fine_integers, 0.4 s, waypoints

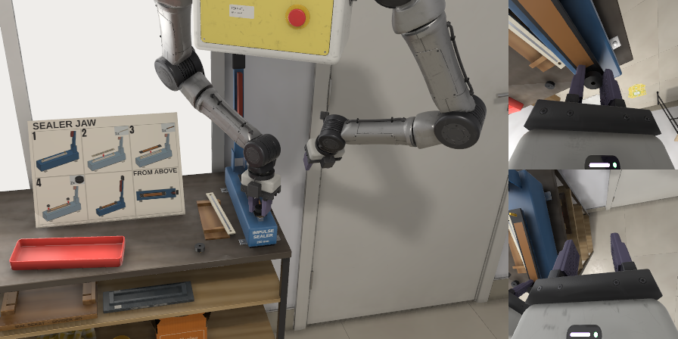R 298 -79 172, 51 28 -81, 49 -87 0, 53. L 119 43 104, 0 0 -100, -23 -97 0, 27. Base. Camera -1198 -265 979, 85 21 -49, 26 -97 3
29795,-7922,17178,-27600,-7157,-8919,5258,11933,4255,10368,31167,-3635,24,2672,0,0,0

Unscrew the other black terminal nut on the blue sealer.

29783,-7947,17181,-27602,-7159,-8916,5258,11872,4170,10468,30142,8752,46,1628,2,-2,0
